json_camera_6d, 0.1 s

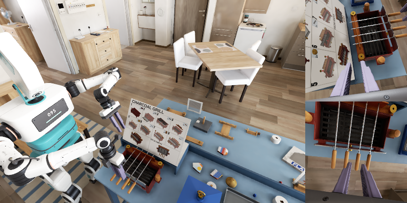R -162 380 815, 21 84 50, 83 12 -54, 26. L -197 171 1007, 41 85 34, -54 52 -66, 26. Base. Camera 984, -3 -79 -61
{"right": {"position": [-0.162, 0.380, 0.815], "rotation": [0.515, -0.535, 0.669, 0.830, 0.118, -0.545], "gripper": 0.026}, "left": {"position": [-0.197, 0.171, 1.007], "rotation": [0.733, -0.085, -0.675, -0.545, 0.521, -0.657], "gripper": 0.026}, "base": [0.000, 0.000, 0.000]}

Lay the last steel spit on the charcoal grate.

{"right": {"position": [-0.181, 0.345, 0.791], "rotation": [0.515, -0.534, 0.671, 0.831, 0.121, -0.542], "gripper": 0.026}, "left": {"position": [-0.197, 0.171, 1.007], "rotation": [0.733, -0.085, -0.675, -0.544, 0.522, -0.657], "gripper": 0.026}, "base": [0.000, 0.000, 0.000]}
